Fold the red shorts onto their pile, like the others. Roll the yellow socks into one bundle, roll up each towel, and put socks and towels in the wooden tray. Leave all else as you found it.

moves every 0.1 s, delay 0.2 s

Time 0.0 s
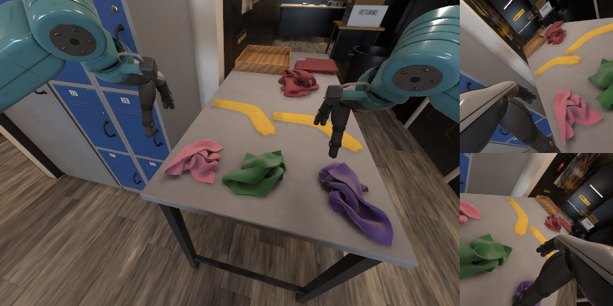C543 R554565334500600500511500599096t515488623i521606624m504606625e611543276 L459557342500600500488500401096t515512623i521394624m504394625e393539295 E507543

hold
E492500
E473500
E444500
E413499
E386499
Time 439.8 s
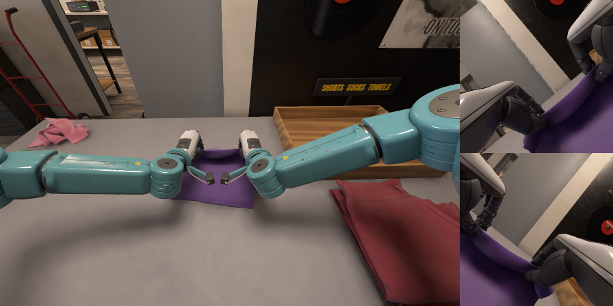C543 R510602362489579561500439579003t516536625i522553626m503555626e575540302 L474601362509579561500561421002t515464625i522448626m503446626e403556293 E500543

R501514494505500500500 L500514494505500500500
R501507495 L500507495
L500503498501500500500
R500501500
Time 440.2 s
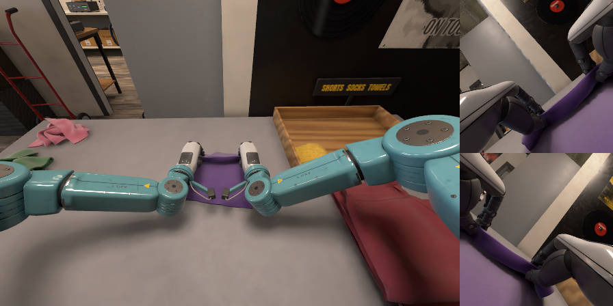C543 R510608362489573567500432574003t516536625i522553626m503555626e575548302 L474608362510574567500567426002t515464625i522448626m503446626e404562292 E500543

hold
hold
R500500498501501500500 L499500499
R500500496 L499500498501501500500
R499501493501501500500 L499501496
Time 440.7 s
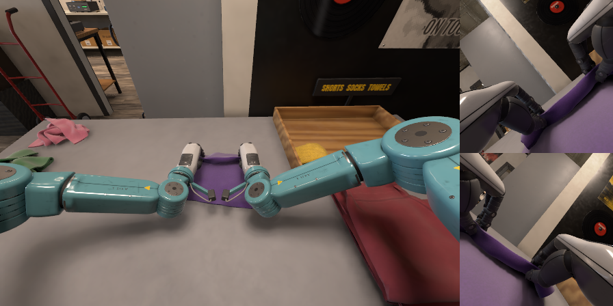C543 R510608362489573567500432574003t516536625i522553626m503555626e575549302 L474608361510573568500568427002t515464625i522448626m503446626e404563292 E500543

R499501491501502500500 L499501495501501500500
R499501491501502500500 L499501495501502500500
R499501491501502500500 L499501495501502500500
R499501491 L500501495502502500500
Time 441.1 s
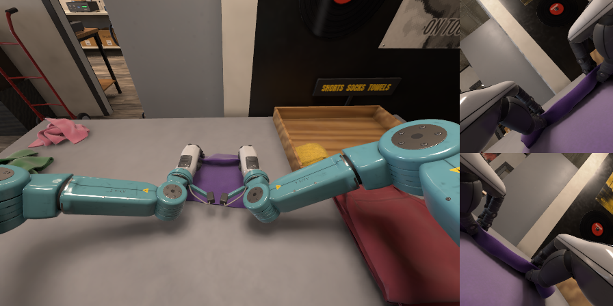C543 R509608358491572569502431573003t516536625i522553626m503555626e574551302 L474608360511572568499569427002t515464625i522448626m503446626e403563291 E500543

R500501491501502500500 L500501495
R500501493e495501501 L500501495501501500500
R499501495501501500500 L499500497501501500500
L499500499
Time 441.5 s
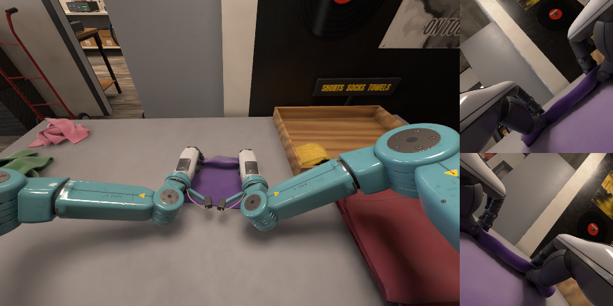C543 R509609355492571570504430572003t516536625i522553626m503555626e573552302 L474609358513571569497570429002t515464625i522447626m503446626e402564290 E500543

R500500499
hold
hold
L500499499t504466484
L500497498t503475489i497517492m501507495
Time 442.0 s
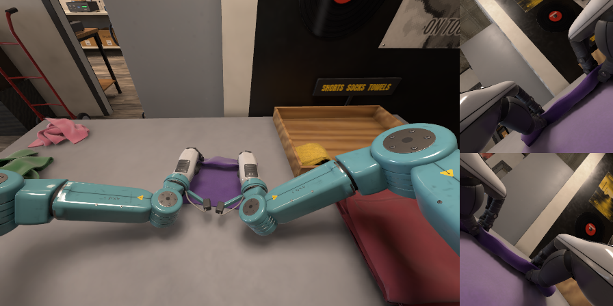C543 R509609354493571570504430571003t516536625i522553626m503555626e572552302 L474609357513571569497570429002t515464625i522447626m503446626e401564290 E500543

Lt501493497i499499499m501497498
Lt500506500i499494498m501490499
Lt499509500i498486500m500491499
Lt500509500i498489498m500492499
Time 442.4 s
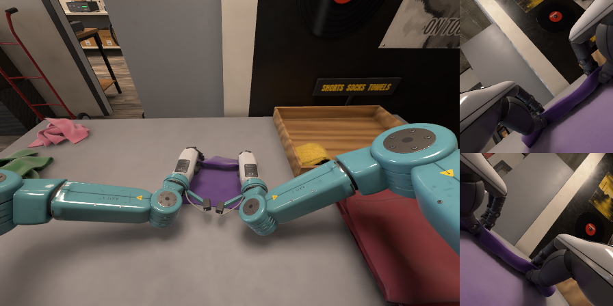C543 R509609354493571570504430571003t516536625i522553626m503555626e572552302 L474608356513571570497570429008t515465624i523443626m504440626e401564290 E500543

Lt500506500i498492499m500497500
Lt500501500i499499499
Li500502500m500501500
L500500499m500501500
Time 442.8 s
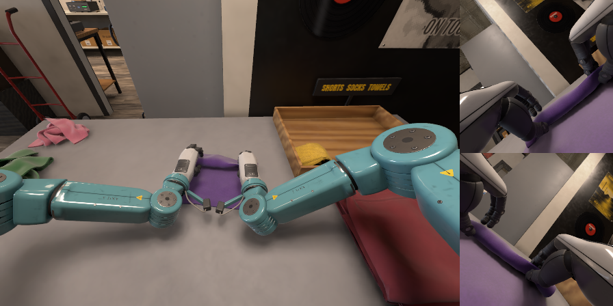C543 R509609354493571570504430571003t516536625i522553626m503555626e572552302 L474608356513571570497570429025t515473624i521433625m504434625e401564290 E500543

L500499496e499497501
L500499492e498497500
L499498488e497499498
L499497485
L500496484498500500500
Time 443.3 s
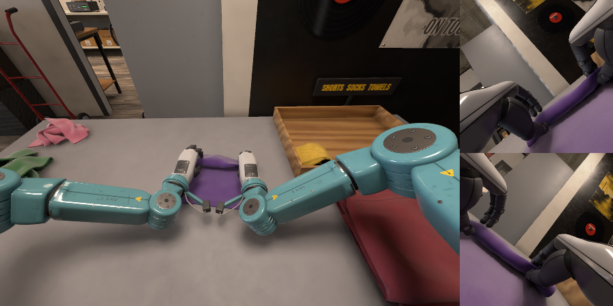C543 R509608354493571570504430571003t516536625i522553626m503555626e572552302 L474607355513571570497571429023t515472624i521435625m504434625e400563290 E500543

L499494485496500500500
L499490490493500500500
L500486496489501501500
L500484501486501501500e495475504
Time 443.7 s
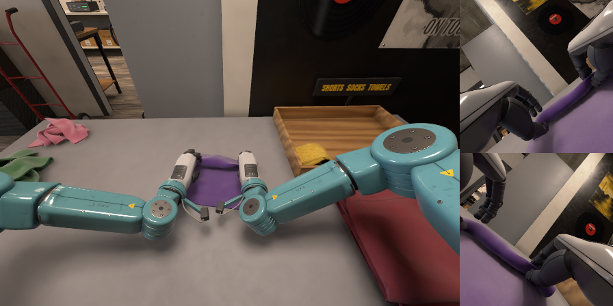C543 R509609354493571570504430571003t516536625i522553626m503555626e572552302 L473605347513573567497567426023t515472624i521435625m504434625e397561288 E500543

L500484502486501501500e496473504
L500487502488501501500
L500490502491501500500
L500495501495500500500
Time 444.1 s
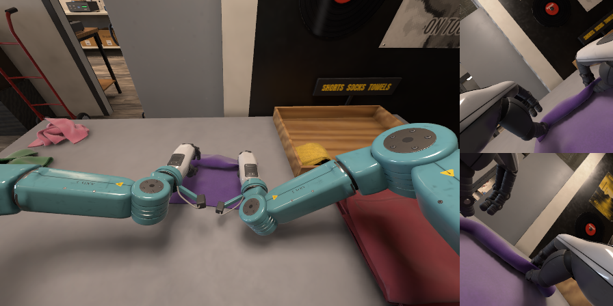C543 R509608353493571570504430571003t516536625i522553626m503555626e572552302 L473600347513584553495554416023t515472624i521435625m504434625e396553289 E500543

hold
hold
hold
R500498499t503532486i497477489m502490494
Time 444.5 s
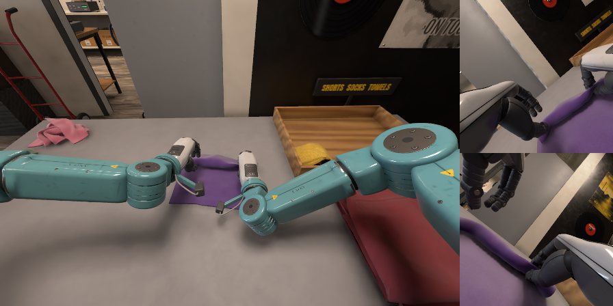C543 R509608354493571570504430571003t516536625i522553626m503555626e572552302 L473597347513588546494547412023t515472624i521435625m504434625e395549290 E500543

R500497498t501517493i499493497m501498497
R500497498t499499499i499506499m501507499
Rt499492499i499508498m500509499
Rt499490500i499510498m500509500
Rt499491500i500510498
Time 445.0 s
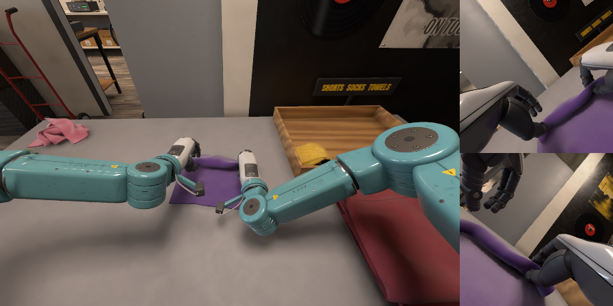C543 R509608353493571570504430571006t516536624i522557627m504558625e572552302 L473597347513588546495547412023t515472624i521435625m504434625e395549290 E500543

Rt500497500i500504500m500501500
hold
Rt500501500i500498501
hold
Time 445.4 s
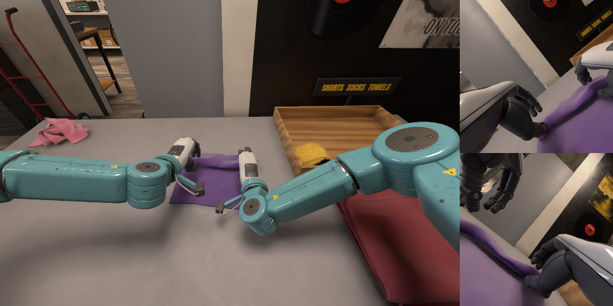C543 R509607353493571570504430571025t515527624i521567625m504566625e572552302 L473597347513588546495547412023t515472624i521435625m504434625e395550290 E500543

R500500497
R500499493
R500498488
R499497485
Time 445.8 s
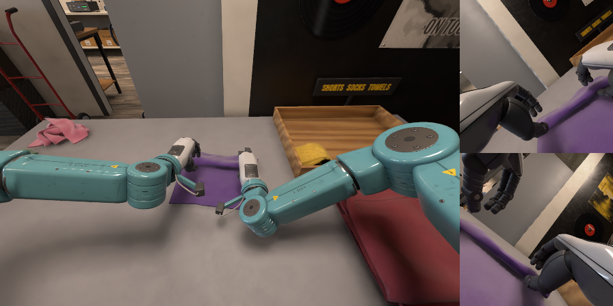C543 R509607351493571570504430571023t515528624i521566625m504566625e573552302 L473597347513588546495547412023t515472624i521435625m504434625e395550290 E500543

R499495485499500500500
R499494486497500500500e500493501
R499494490496500500500
R499495493
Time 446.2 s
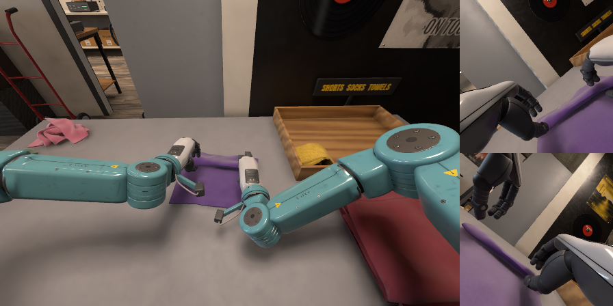C543 R509605345493572569504431572023t515528624i521565625m504566625e573551302 L473597347513588546495547412023t515472624i521435625m504434625e395550290 E500543

R499497496498500500500
R500499499
hold
hold
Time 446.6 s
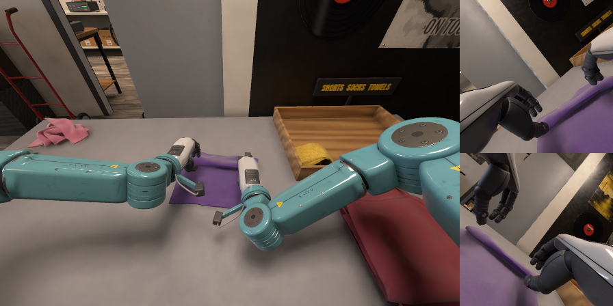C543 R508604343492574566504434575023t515528624i521565625m504566625e573550302 L473597347513588546495547412023t515472624i521435625m504434625e395550290 E500543

R499498498498501500500t500497500i500504500m500504500 L500500498500501500500t500503500i500496500m500496500
R499495496494502500500t500494500i500507500m500507500 L499501495499501500500t500507500i500493500m500493500
R498493493490502501500 L497502491498501500500t500506500
R498492491488502501500 L497503489497502500500
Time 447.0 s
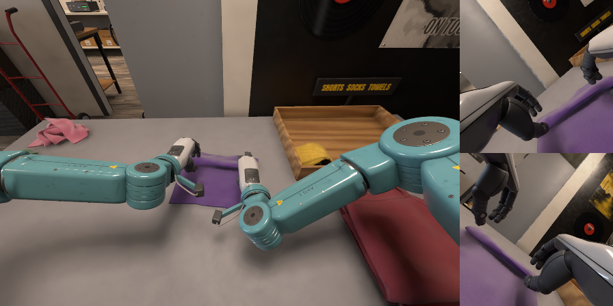C543 R508603342493577564505437577029t515525624i521569625m504569625e574549302 L473597346513588545494546412029t515475624i521431625m504431625e395549289 E500543

R498493490487502501500 L498503489496502501500
R498494490486502501500e504489500 L498503489494501501500
R498496490486501501500e503488500 L498504489493501501500
R498497490486501501500 L497504489493501500500
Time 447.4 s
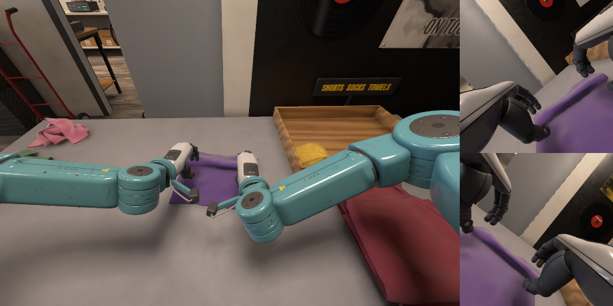C543 R507600337494588548509453588036t515522624i521572625m504572625e576545302 L472599341513591539492541409036t515478624i521428625m504428625e392549288 E500543

R498499491486501501500 L498504489492501500500
R498501491486500502500 L498505490491500501500
R499503491487500502500 L498506490489500502500e501491501
R499505491487500501500 L499506490487500502500e502489502
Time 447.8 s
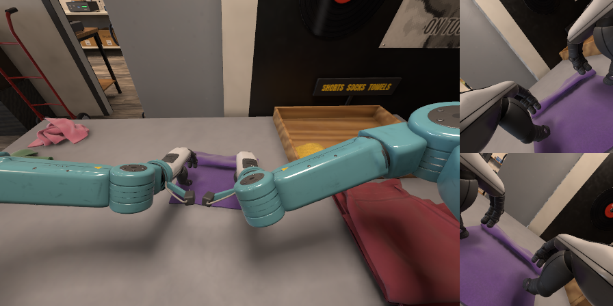C543 R506600333493595531510470595036t515522624i521572625m504573625e577542302 L471600336514594530490531406036t515478624i521428625m504428625e391548287 E500543

R499507491487500501500 L499506492487500501500e502491502
R499508492488500501500 L499507493487500501500
R499507494491500501500 L499505494489500501500
R500505496494500501500 L500503496492500501500
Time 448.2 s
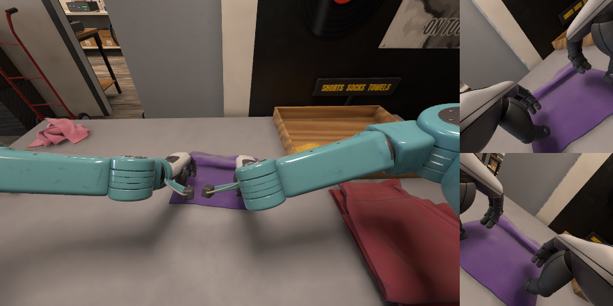C543 R506603328491599510511491599036t515522624i521572625m504573625e580543301 L470604331511599510490511401036t515478624i521428625m504427625e392544287 E500543

R500503497 L500502498496500501500
R500501499499500500500
L500500500
hold
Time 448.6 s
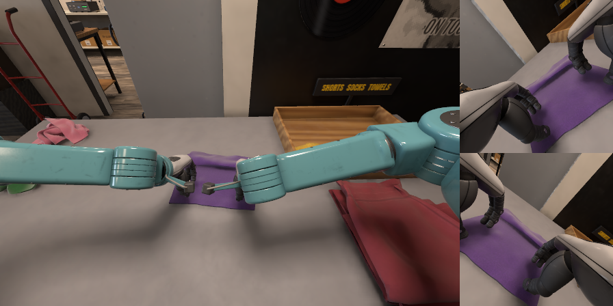C543 R506605326490599504511497599036t515522624i521572625m504573625e580544301 L470605330510599502490503401036t515478624i521428625m504427625e392543288 E500543

hold
R500505501499500500500 L500504501499500500500
R499510502498500499500 L499509502498500501500
R499512502497500499500 L499512503498500501500
R499511502498500499500 L500511503498500501500
